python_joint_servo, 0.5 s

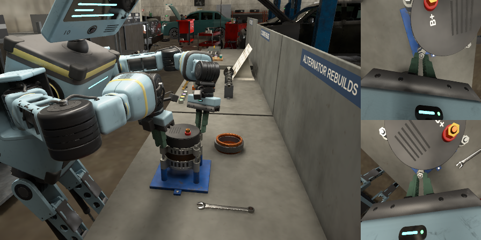R joints 121 45 -91 127 92 -79 22, 402 -132 1000, 10 18 -98, 87 -49 1, 12. L joints 120 12 -93 76 105 -83 -54, 527 -10 1002, -9 -18 -98, -88 47 -1, 12. Torso joints 435. Base. Camera 569 -885 1397, -12 92 -38, 99 12 -2
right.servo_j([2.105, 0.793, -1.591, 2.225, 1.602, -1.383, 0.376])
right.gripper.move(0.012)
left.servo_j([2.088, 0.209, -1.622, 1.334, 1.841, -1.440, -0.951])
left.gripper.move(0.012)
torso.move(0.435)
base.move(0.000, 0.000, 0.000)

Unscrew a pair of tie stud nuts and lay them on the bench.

right.servo_j([2.053, 0.782, -1.545, 2.107, 1.734, -1.418, -0.422])
right.gripper.move(0.000)
left.servo_j([2.173, 0.268, -1.730, 1.509, 1.800, -1.269, -0.177])
left.gripper.move(0.000)
